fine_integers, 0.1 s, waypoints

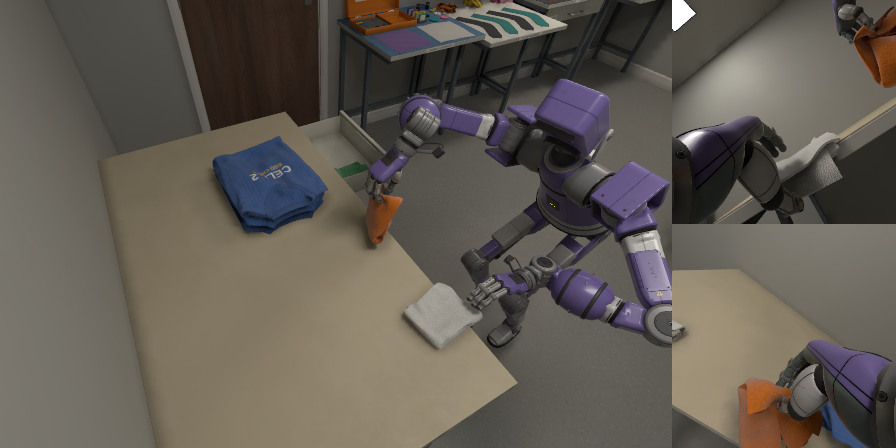R 641 -162 967, 0 0 -100, 100 -1 0, 8, tips 11 36 123, 22 59 125, 4 60 125, -13 56 122. L 545 168 810, 84 -1 -54, -54 0 -84, 66, tips 15 -6 125, 21 -88 125, 3 -87 125, -13 -88 121. Base. Camera 1154 462 1697, -34 -59 -73, -87 49 2
64150,-16189,96712,-22269,-22133,18,808,1068,3642,12327,2198,5902,12500,395,5998,12522,-1268,5579,12210,54520,16755,81026,-16099,16209,-8915,6603,1504,-636,12458,2088,-8767,12532,349,-8712,12525,-1274,-8767,12139,0,0,0

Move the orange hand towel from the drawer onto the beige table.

64161,-16152,96716,-22194,-22214,27,14,1682,5513,11619,2063,4862,12127,425,5342,12265,-1296,5514,12137,55463,16773,80351,-15526,15635,-9452,6035,1506,-1029,12458,2088,-8516,12532,449,-8562,12525,-1268,-8739,12140,-7,26,0
